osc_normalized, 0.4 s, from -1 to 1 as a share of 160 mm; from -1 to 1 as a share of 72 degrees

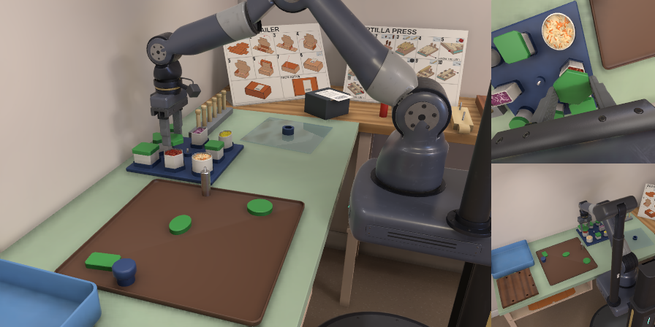R 642 37 102, 0 0 -100, -1 100 0, 53. Base. Camera 112 972 537, 30 -85 -44, -94 -33 0

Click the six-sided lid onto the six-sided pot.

[-0.005, 0.004, -0.022, 0.000, -0.003, -0.003, 0.27, 0.000, 0.000, 0.000]
